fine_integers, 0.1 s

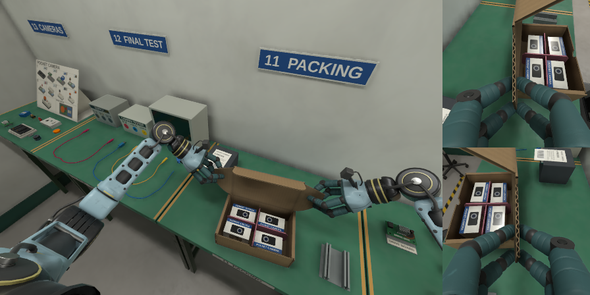R 506 -139 155, 3 74 -67, 100 -3 1, 0, tips 19 -7 130, 19 6 131, -19 6 130, -19 -7 130. L 497 161 157, 7 -74 -67, -100 -8 -1, 0, tips 19 5 131, 19 -8 131, -19 -7 131, -19 6 130. Base. Camera 134 27 635, 70 24 -67, 32 -95 0
50564,-13881,15536,-17503,-17129,-7890,0,1867,-664,13001,1857,647,13058,-1857,615,13019,-1857,-707,13047,49735,16104,15669,18077,-16695,8146,0,1862,516,13059,1857,-788,13063,-1857,-671,13116,-1857,642,13038,0,0,0

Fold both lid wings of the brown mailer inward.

49623,-13765,15574,-19627,-15346,-8695,0,1867,786,12244,1857,-1649,11660,-1857,-1588,11717,-1857,1631,11687,48787,15952,15608,20050,-14892,8938,0,1858,-1115,12211,1857,1600,11669,-1857,1856,11555,-1857,-1586,11700,-7,2,-1
